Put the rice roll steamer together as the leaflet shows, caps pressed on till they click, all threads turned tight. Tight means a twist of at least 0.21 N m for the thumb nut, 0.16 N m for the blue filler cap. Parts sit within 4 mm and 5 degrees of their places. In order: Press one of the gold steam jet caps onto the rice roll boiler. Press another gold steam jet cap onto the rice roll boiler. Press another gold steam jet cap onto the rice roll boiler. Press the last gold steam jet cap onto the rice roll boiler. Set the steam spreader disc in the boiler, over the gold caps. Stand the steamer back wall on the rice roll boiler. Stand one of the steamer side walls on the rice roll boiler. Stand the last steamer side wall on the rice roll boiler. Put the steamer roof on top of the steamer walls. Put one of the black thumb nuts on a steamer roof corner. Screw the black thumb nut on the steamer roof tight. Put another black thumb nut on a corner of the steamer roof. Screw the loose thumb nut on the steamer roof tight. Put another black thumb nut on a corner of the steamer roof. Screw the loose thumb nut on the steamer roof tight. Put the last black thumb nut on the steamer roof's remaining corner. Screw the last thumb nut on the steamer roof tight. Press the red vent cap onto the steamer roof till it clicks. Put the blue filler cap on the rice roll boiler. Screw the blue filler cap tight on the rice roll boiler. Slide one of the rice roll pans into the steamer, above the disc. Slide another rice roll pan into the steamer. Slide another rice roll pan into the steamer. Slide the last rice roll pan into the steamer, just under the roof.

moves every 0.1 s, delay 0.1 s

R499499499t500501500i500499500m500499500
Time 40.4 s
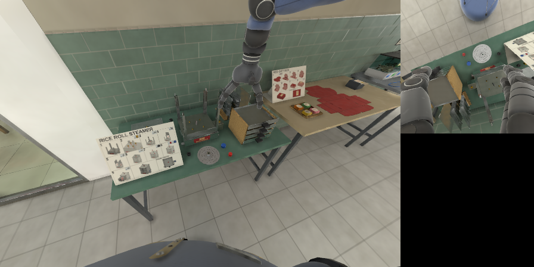C546 R546587384500600500400500509153t500408677i515590678m485590678e630472318

R499497499t500509500i500491500m500491500
R499494499t500512500i500488500m500488500
R498493498t500511499i500489499m500489499
Rt500508499i500490499m500490499
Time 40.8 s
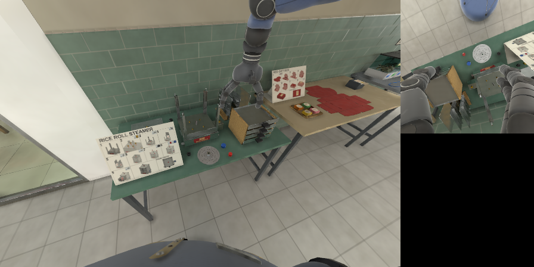C546 R546586384500600500400500509139t500418677i515580679m485580679e630471317

Rt500507500i500489500m500489500
Rt500506500i500488500m500488500
Rt500506500i500488500m500488500
Rt500507500i500488500m500488500
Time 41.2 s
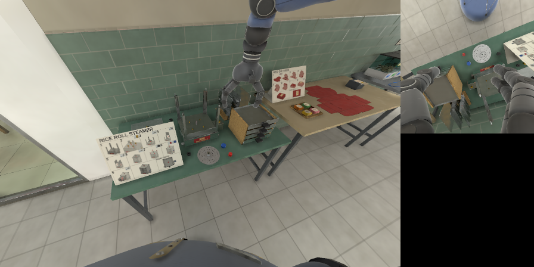C546 R546585384500600500400500509116t500427677i515566678m485566678e630471317

Rt500508500i500488500m500488500
R498497498t500508500i500488500m500488500
Rt500509500i500488500m500488500
Rt500509500i500488500m500488500
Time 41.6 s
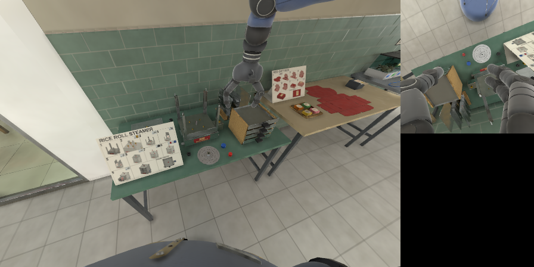C546 R546585383500600500400500509093t500437677i515552678m485552678e630471317

R498499499t500510500i500488500m500488500
Rt500510500i500488500m500488500
Rt500510500i500488500m500488500
R499497499t500512500i500488500m500488500
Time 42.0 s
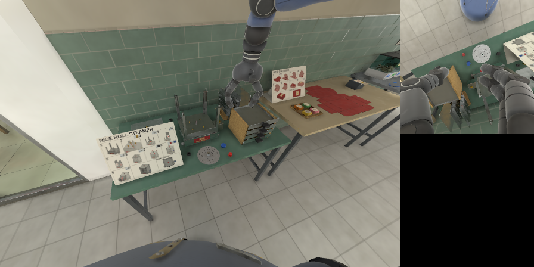C546 R546585384500600500400500509066t500449677i515537678m485537678e630471317

R499492499t500512500i500495500m500495500e501494501
R499485499t500512500i500495500m500495500e501487501
R498479498t500512500e501482501
R498476498t500502500i500498500m500498500e501481501
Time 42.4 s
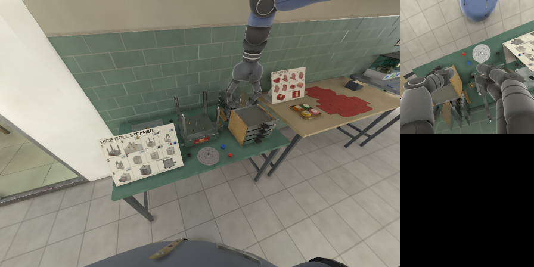C546 R546585384500600500400500509043t500463677i515529678m485529678e630471317

R499471499t500509497i500491498m500491498e501478500
R499471499t500505500i500499500m500499500e501477499
R499476499t500510497i500494498m500494498e501480501
R498477499t500517495i500489496m500489496e501481501
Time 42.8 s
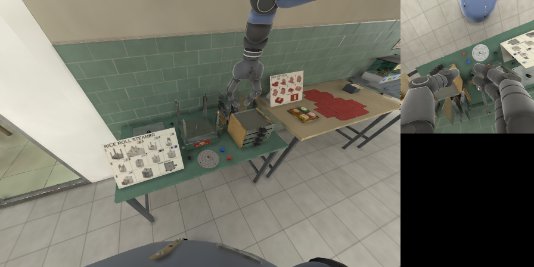C546 R546583383500600500400500509030t500471676i515524677m485524677e630471316

R498478499t500499501i500503501m500503501e501481501
R498477499e501481501
R499479499e501482502
R499478499t500497501e501481501
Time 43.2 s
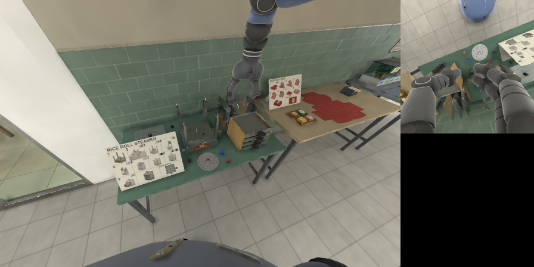C546 R546583383500600500400500509029t500474676i515524678m485524678e629471316

R499478498e501481501
R498477498e501481501
R498478499e501482502
R498478499e501482502
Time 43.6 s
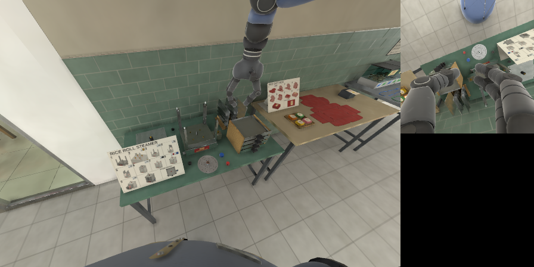C546 R546583383500600500400500509032t500472676i515526678m485526678e629471316

R499479499e501481501
R499479499e501481501
R498478499e501481501
R498480498e502483502
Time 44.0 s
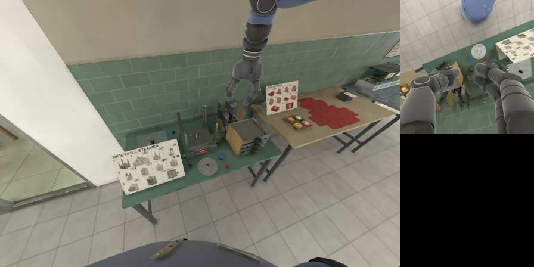C546 R546583383500600500400500509032t500472676i515526678m485526678e629471316

R498485498e502485503
R499491499e502492503
hold
hold
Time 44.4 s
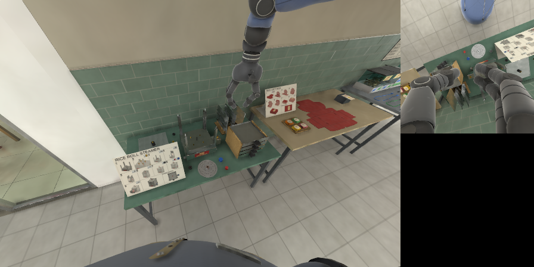C545 R546585383500600500400500509032t500472676i515526678m485526678e630471317

hold
hold
hold
B502500503
B508499510
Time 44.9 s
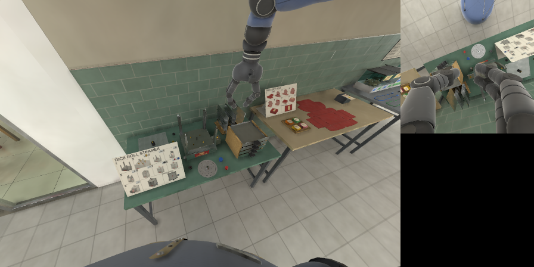C546 R546585383500600500400500509032t500472676i515526678m485526678e630471317

B516498521
B524497532
B532496542
R498500501 B539495550
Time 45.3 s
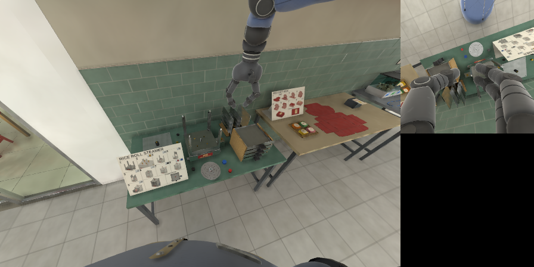C545 R546585385500600501400500509032t500472676i515526678m485526678e629471319

B543495555
B545495559
B546495560
B545496559
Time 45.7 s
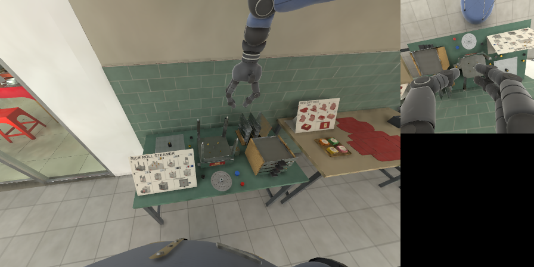C546 R546586384500600500400500509032t500472676i515526678m485526678e629471317

B542496555
B537496548
B531496540
B523497531
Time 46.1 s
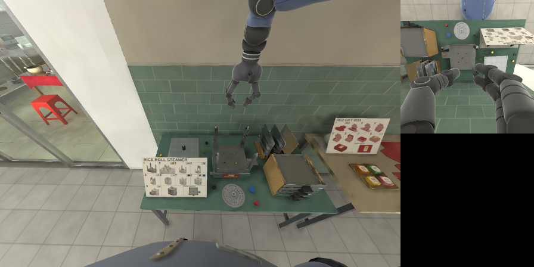C546 R546585383500600500400500509032t500472676i515526678m485526678e629470316

B515498520
hold
hold
hold
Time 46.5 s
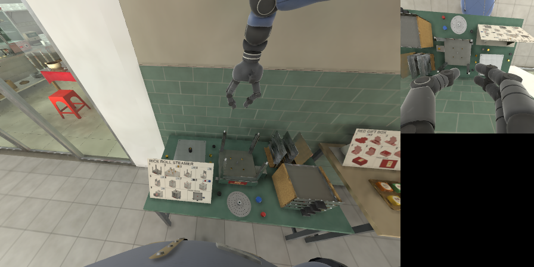C546 R546585382500600500400500509032t500472676i515526678m485526678e630470315

hold
hold
hold
hold
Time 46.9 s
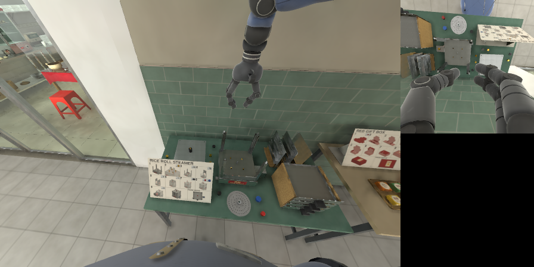C545 R546585384500600500400500509032t500472676i515526678m485526678e629471317

hold
hold
R493505500500499500500
R486514503500498499500
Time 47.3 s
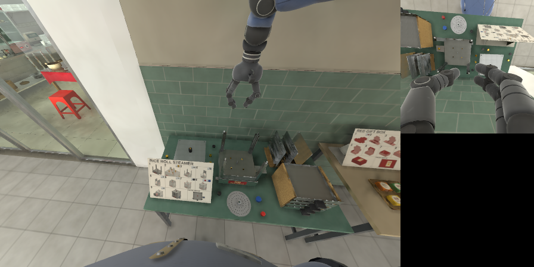C546 R546585383500600500400500509032t500472676i515526678m485526678e630471317

R479522507500496499500
R474527509500495500500
R471533510500494500500e480516527
R468537509500494500500e475518529
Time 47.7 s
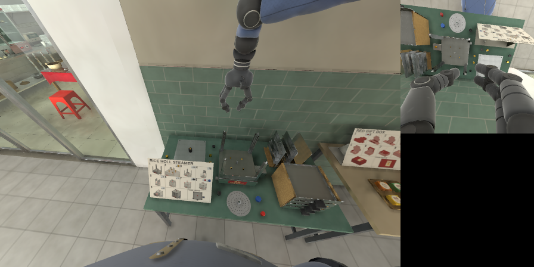C546 R539594386500600500400500504032t500472676i515526678m485526678e623475325

R466538510501493500500e474521530
R465539510501493501500e473524530
R465539511501493501500e472524529
R465540510501493501500e470526529
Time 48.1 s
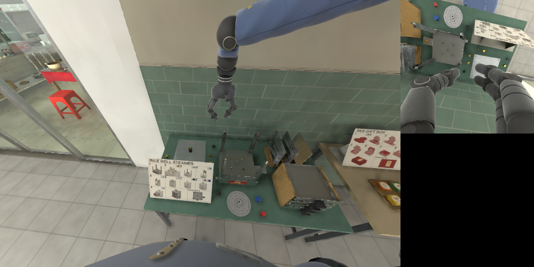C546 R525610391501600499400501494032t500472676i515526678m485526678e611482337

R465540511501493500500e469527528
R465540511501493500500e468528526
R466539511501494501500e469528523
R469535510501494501500
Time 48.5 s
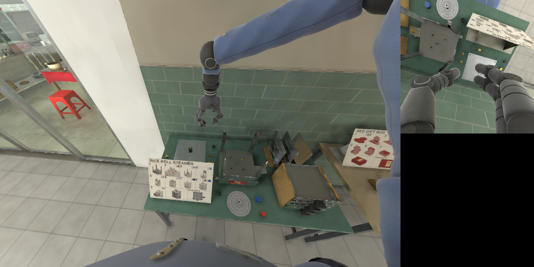C546 R511628396501600499401501484032t500472676i515526678m485526678e596493349

R474530508501495500500
R478524506501496500500
R484517504501497501500
R489511503501498501500
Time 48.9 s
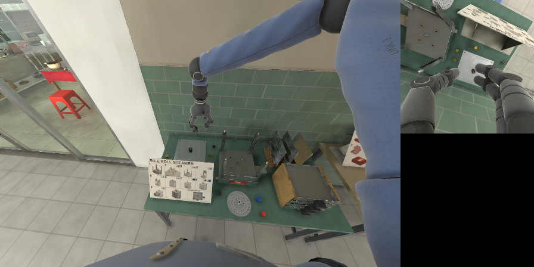C546 R500641400501600499403501477032t500472676i515526678m485526678e585502356

R494504501
hold
hold
R499499499
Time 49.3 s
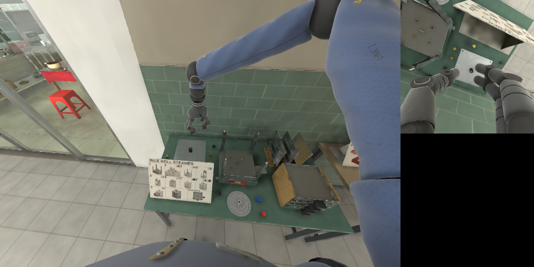C546 R497645401500600500403500475032t500472676i515526678m485526678e583504357

hold
hold
hold
R499490498500499500500
R498485498500496500500e498489496
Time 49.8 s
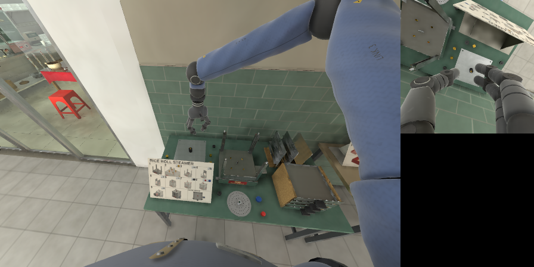C546 R497645401500600500403500475032t500472676i515526678m485526678e583504357

R497497496500485500500
R495517494500472500500
R494535493500462500500e483512508
R493545492500457500500e478514509
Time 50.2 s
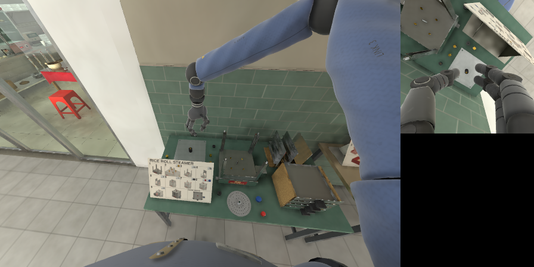C546 R496647400500600500414500448032t500472676i515526678m485526678e581502357

R493549491500455500500e476516509
R493550491501453500500e475519509
R494549490501453501500e475520509
R495549489500454501500e473522509
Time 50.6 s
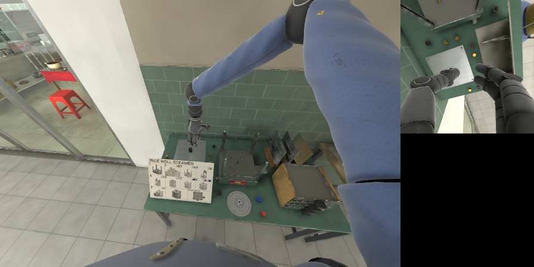C546 R494668396501600500465500406032t500472676i515526678m485526678e570508360

R494549490500454501500e471523508
R494550491501454501500e468524507
R494549492501454501500
R494549491501453500500
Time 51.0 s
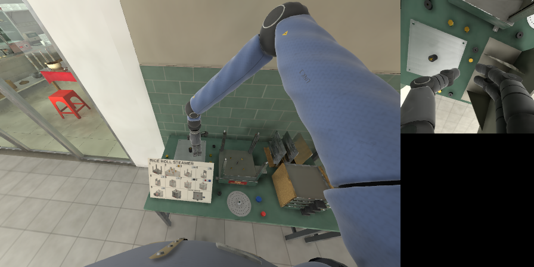C546 R492689393500600500531500405032t500472676i515526678m485526678e557516363

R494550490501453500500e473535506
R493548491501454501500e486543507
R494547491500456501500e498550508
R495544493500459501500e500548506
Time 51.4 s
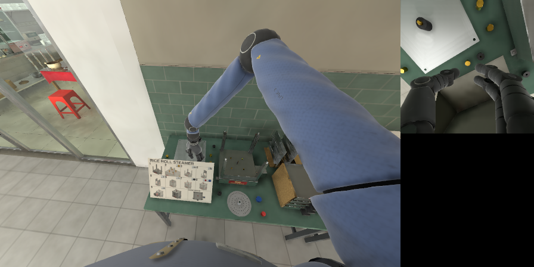C546 R490711389500600500584500446032t500472676i515526678m485526678e546530366

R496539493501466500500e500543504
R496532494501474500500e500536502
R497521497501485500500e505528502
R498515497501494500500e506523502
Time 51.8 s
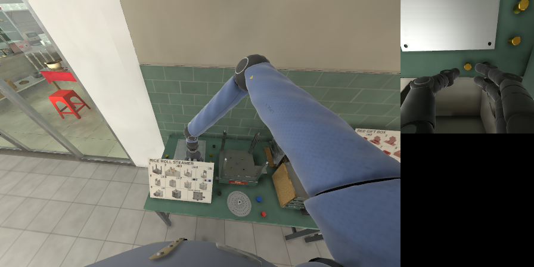C546 R488726387500600500599500489032t500472676i515526678m485526678e546546367

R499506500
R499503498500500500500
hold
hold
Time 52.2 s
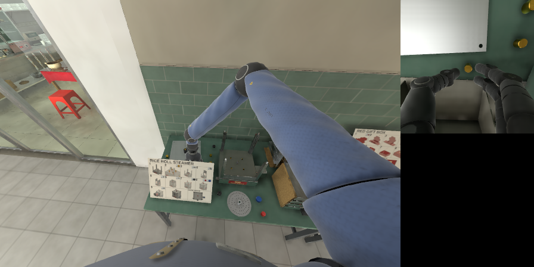C546 R488730387500600500600500491032t500472676i515526678m485526678e547552368

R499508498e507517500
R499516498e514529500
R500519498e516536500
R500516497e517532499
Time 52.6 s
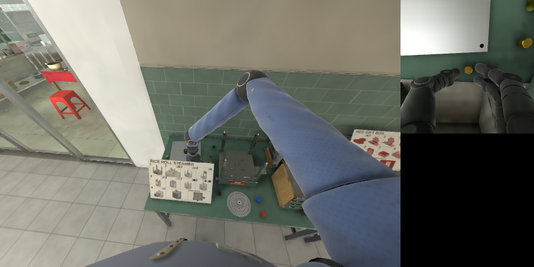C546 R488735387500600500600500491032t500472676i515526678m485526678e550558368

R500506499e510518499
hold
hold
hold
